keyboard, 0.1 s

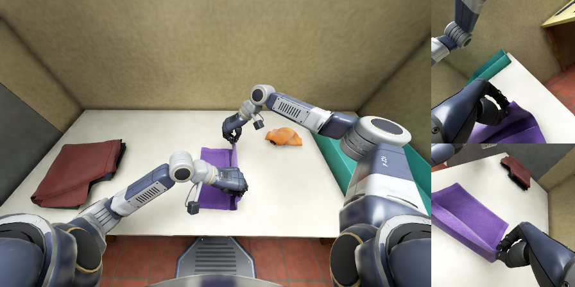R 78 508 417, 15 99 -1, -99 15 0, 0, tips 16 37 125, 22 52 126, 6 52 125, -13 47 122, -28 49 109. L 77 515 181, 30 95 -1, -95 30 0, 0, tips 15 -37 124, 22 -52 126, 9 -53 127, -13 -47 122, -28 -49 109. Base. Head 0 52. Camera 620, 0 79 62, 100 0 0

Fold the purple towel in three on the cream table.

R> a1 r2 x1 L> a1 r2 x1
